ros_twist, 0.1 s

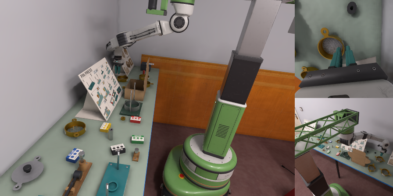R 855 -203 73, -1 0 -100, 99 11 -1, 16. Base. Camera 109 1141 586, 27 -85 -44, -93 -35 10

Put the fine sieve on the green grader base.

twist: {linear: {x: 0.002, y: 0.002, z: -0.033}, angular: {x: 0.00, y: 0.00, z: 0.00}}
gripper: {position: 0.016}
cmd_vel: {linear: {x: 0.000, y: 0.000}, angular: {z: 0.00}}
